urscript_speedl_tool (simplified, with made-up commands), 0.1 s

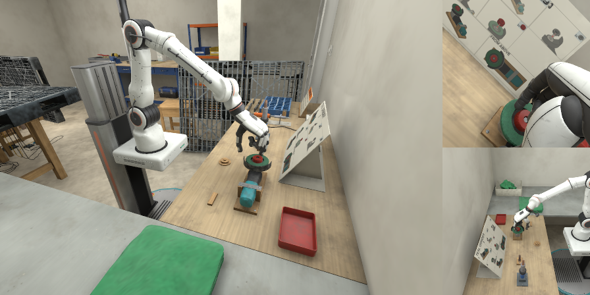R 123 457 764, -9 100 1, 98 9 -17, 47, tips 22 19 176, 21 113 178, 9 62 105, -14 57 94, -31 55 84. Base. Camera 590, -1 50 87, 100 2 0

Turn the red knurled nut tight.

speedl(in_tool([-0.060, 0.034, -0.001, 0.00, 0.00, 0.00]), a=5)
rq_move(167)
set_thumb([0.000, 0.000, 0.000])
set_index([0.000, 0.000, 0.000])
set_middle([0.000, 0.000, 0.000])
set_ring([0.000, 0.000, 0.000])
set_little([0.000, 0.000, 0.000])
set_base([0.000, 0.000, 0.00])
